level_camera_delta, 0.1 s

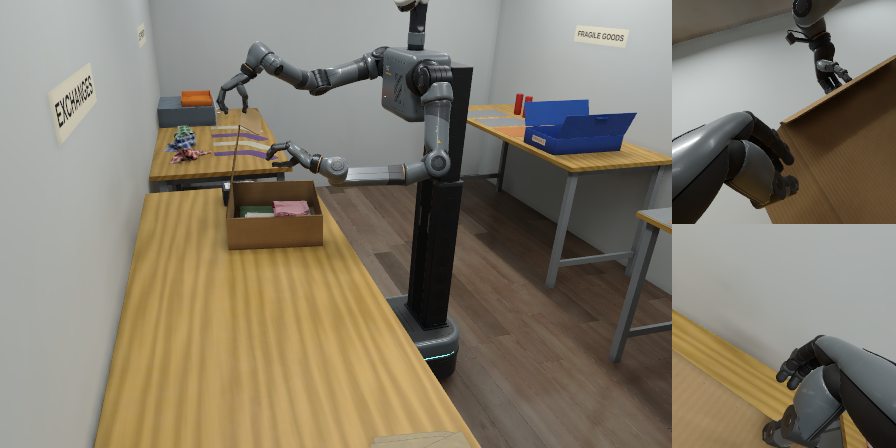R -371 393 1882, -2 100 -2, -99 -2 -14, 49, tips 14 8 123, 26 73 125, 6 73 125, -15 74 121. L -202 513 1662, -89 42 16, 41 91 -7, 14, tips 17 -32 123, 25 -62 125, 6 -62 125, -14 -63 121. Base. Camera 860, 1 41 91, 100 -1 0

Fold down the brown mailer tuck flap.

R492525501500500501481t503507500i500499500m500498500r500498500 L500501501500500500499t500500500i500500499m500500500r500500500 B500500500
